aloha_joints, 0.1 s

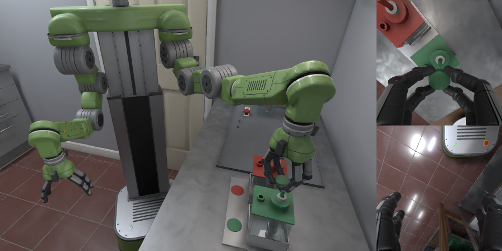R joints 13 -38 67 88 106 164 3, 373 -266 829, 0 0 -100, 0 100 0, 126, tips 18 -74 147, 18 74 147, -18 74 147, -18 -74 147. L joints 15 65 29 19 120 148 -55, 674 362 1042, 0 0 -100, 94 35 0, 14, tips 19 15 145, 18 -15 145, -18 -14 145, -18 14 145. Torso joints 645. Base. Camera 1026 46 1454, -84 18 -52, 21 98 -1
[0.269, 1.139, 0.509, 0.323, 2.089, 2.582, -0.965, 0.11, 0.019, 0.015, 0.145, 0.018, -0.015, 0.145, -0.018, -0.014, 0.145, -0.018, 0.014, 0.145, 0.233, -0.655, 1.177, 1.538, 1.850, 2.857, 0.046, 1.00, 0.018, -0.074, 0.147, 0.018, 0.074, 0.147, -0.018, 0.074, 0.147, -0.018, -0.074, 0.147, 0.645, 0.000, 0.000, 0.000]

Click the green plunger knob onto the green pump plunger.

[0.275, 1.141, 0.508, 0.322, 2.091, 2.579, -0.970, 0.00, 0.018, 0.001, 0.139, 0.020, 0.005, 0.136, -0.016, 0.004, 0.138, -0.016, -0.004, 0.137, 0.233, -0.655, 1.177, 1.539, 1.850, 2.857, 0.046, 1.00, 0.018, -0.074, 0.147, 0.018, 0.074, 0.147, -0.018, 0.074, 0.147, -0.018, -0.074, 0.147, 0.645, 0.000, 0.000, 0.000]
